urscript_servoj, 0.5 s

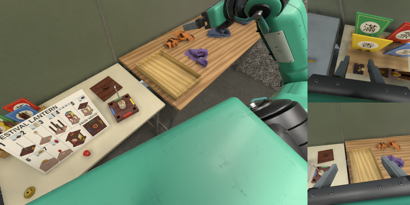R joints 16 71 23 142 -115 89 26, 470 -398 594, 85 0 -53, 14 -97 22, 110. L joints 85 65 -122 67 -95 22 28, 675 666 177, 56 14 -82, 25 -97 0, 46. Torso joints 784. Base. Camera 116 -32 801, 47 -25 -84, -46 -89 0
servoj([0.2810, 1.2336, 0.3972, 2.4724, -2.0036, 1.5483, 0.4591]) # right
rq_move(0) # right
servoj([1.4767, 1.1413, -2.1316, 1.1720, -1.6619, 0.3786, 0.4937]) # left
rq_move(149) # left
set_torso([0.784])
set_base([0.000, 0.000, 0.0000])

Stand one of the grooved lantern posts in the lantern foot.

servoj([0.2810, 1.2338, 0.3962, 2.4722, -2.0040, 1.5478, 0.4593]) # right
servoj([1.4665, 1.1337, -2.1303, 1.1596, -1.6561, 0.3714, 0.4910]) # left
set_base([0.000, 0.000, -0.0005])
